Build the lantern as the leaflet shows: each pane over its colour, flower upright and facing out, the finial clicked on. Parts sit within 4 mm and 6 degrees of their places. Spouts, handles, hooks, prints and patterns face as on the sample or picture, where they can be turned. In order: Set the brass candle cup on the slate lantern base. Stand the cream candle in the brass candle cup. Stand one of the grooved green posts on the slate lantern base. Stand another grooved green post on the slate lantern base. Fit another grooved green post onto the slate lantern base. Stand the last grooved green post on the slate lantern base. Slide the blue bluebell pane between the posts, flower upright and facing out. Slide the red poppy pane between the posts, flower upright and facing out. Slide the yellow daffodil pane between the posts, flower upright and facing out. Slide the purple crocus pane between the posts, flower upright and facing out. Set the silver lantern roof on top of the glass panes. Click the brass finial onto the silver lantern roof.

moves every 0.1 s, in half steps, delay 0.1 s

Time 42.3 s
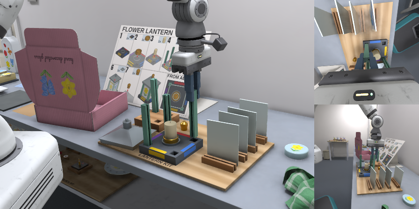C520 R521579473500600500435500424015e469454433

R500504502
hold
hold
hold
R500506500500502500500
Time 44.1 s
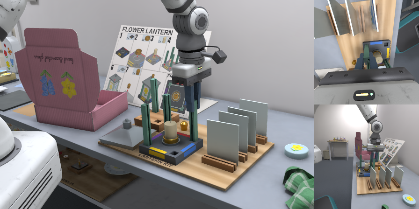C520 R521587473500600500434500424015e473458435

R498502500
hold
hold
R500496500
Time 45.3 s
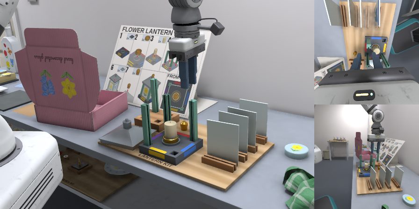C520 R518570479500600500449500414032e464450433

R454486595500422500500
R454492597500422500500
R454498597500422500500
R456502597500422500500
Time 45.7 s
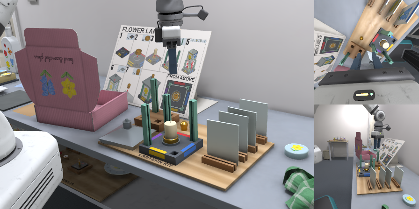C520 R509566499500600500502500400032e459453442

R456508595500422500500
R458514591500426500500
R464522577500438500500
R471528561502452500500
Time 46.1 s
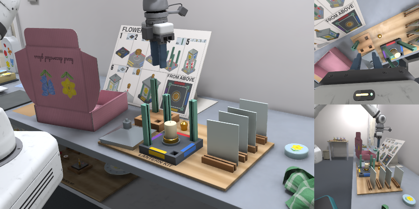C520 R500568517500600499550499414032e456460453

R483530538502468500500
R490528520500482500500
R496522508
R500518502
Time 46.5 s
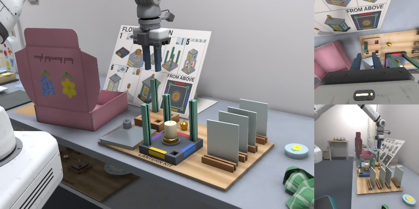C520 R495574529500600499575499434032e455466460

R500510500
R500506498
hold
hold
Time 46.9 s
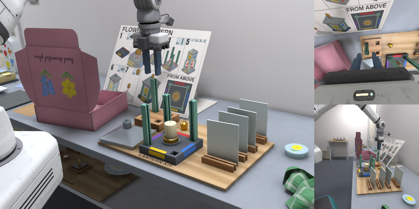C520 R495577529500600500576499435032e456467461

R500500500
hold
R500502500
R502514500
R502526500500498500500
R502536500
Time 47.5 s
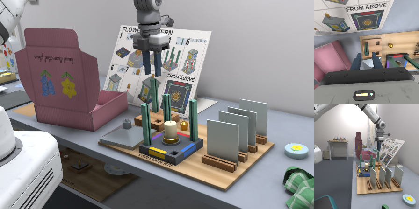C520 R495578529500600500576499435032e456468461

R500536500
R500528498
R500520500500500500468
R500512500
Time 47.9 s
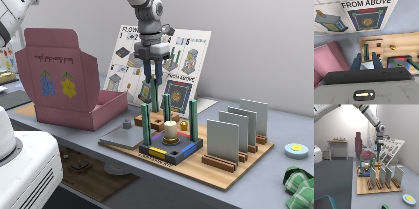C520 R495585529500600499576499435032e457472463

R500508500
hold
hold
hold
